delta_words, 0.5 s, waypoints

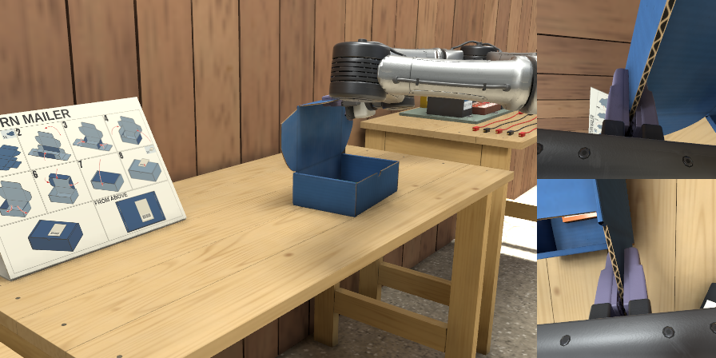R 214 264 1630, -31 83 -46, -84 -1 55, 2. L 149 203 1456, -82 18 55, 15 98 -10, 2. Camera 451, 0 26 96, 100 0 0

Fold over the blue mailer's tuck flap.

R away 1 cw 1 close 2 L down 17 tipaway 13 tipleft 20 open 32
